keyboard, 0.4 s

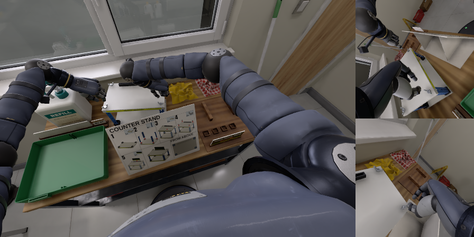R -87 511 473, 1 100 0, 89 -1 46, 4, tips 20 34 123, 16 63 125, 6 44 75, -9 41 66, -21 39 59. L -376 491 427, -2 97 23, -100 -1 -3, 7, tips 15 -31 124, 15 -62 125, 6 -44 74, -10 -40 66, -21 -39 59. Base. Head -20 57. Camera 773, 0 84 55, 100 0 0

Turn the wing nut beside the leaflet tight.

R> r38 z2 thumb -4 -2 1 index 0 -1 0 L> x1
